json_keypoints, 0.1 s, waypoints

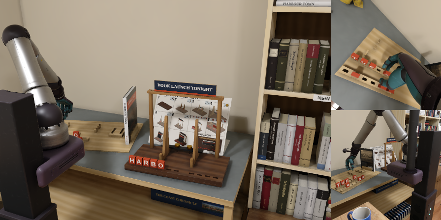R 473 301 157, -18 3 -98, 97 20 -17, 32, tips 15 23 124, 24 70 125, 6 71 125, -10 40 66, -22 40 59. Base. Camera -788 -826 802, 86 35 -36, 38 -93 -1
{"arm": {"points": [494.5, 298.0, 275.2, 447.8, 295.9, 161.6, 498.3, 306.3, 152.7], "thumb": [14.6, 23.0, 124.3], "index": [23.8, 70.0, 125.3], "middle": [6.4, 70.5, 125.2], "ring": [-10.0, 40.1, 65.9], "little": [-21.6, 39.6, 59.5]}, "base": [0.0, 0.0, 0.000]}

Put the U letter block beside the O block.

{"arm": {"points": [488.6, 375.1, 230.1, 458.8, 369.4, 111.0, 510.6, 382.2, 109.4], "thumb": [14.7, 22.4, 124.3], "index": [23.8, 70.6, 125.3], "middle": [6.4, 71.1, 125.2], "ring": [-10.1, 40.2, 65.5], "little": [-21.3, 39.5, 59.1]}, "base": [0.2, -0.1, 0.001]}
